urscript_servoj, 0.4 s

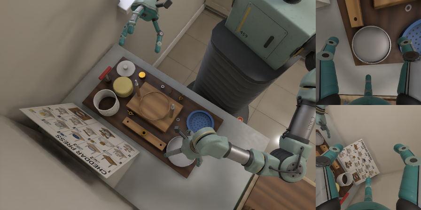R joints 48 62 -15 140 -133 72 -104, 483 -208 442, 79 57 -23, 61 -68 42, 129, tips 0 -73 147, 63 36 147, -62 36 147. L joints 62 33 -64 100 -151 111 -121, 528 135 93, 13 -14 -98, -80 -60 -2, 142, tips 0 82 147, 71 -41 147, -71 -41 147. Torso joints 435. Base. Camera 705 174 1031, -22 -27 -94, -78 63 0
servoj([0.8448, 1.0741, -0.2601, 2.4356, -2.3284, 1.2538, -1.8100]) # right
rq_move(23) # right
set_thumb([0.000, -0.073, 0.147]) # right
set_index([0.063, 0.036, 0.147]) # right
set_middle([-0.062, 0.036, 0.147]) # right
servoj([1.0746, 0.5699, -1.1237, 1.7405, -2.6299, 1.9421, -2.1059]) # left
rq_move(0) # left
set_thumb([0.000, 0.082, 0.147]) # left
set_index([0.071, -0.041, 0.147]) # left
set_middle([-0.071, -0.041, 0.147]) # left
set_torso([0.435])
set_base([0.000, 0.000, 0.0000])

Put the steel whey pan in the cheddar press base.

servoj([0.8410, 1.0746, -0.2586, 2.4395, -2.3302, 1.2526, -1.8078]) # right
rq_move(22) # right
set_index([0.064, 0.036, 0.147]) # right
set_middle([-0.063, 0.036, 0.147]) # right
servoj([1.1846, 0.4561, -1.3510, 1.5204, -2.5492, 1.9351, -2.0864]) # left
set_torso([0.436])
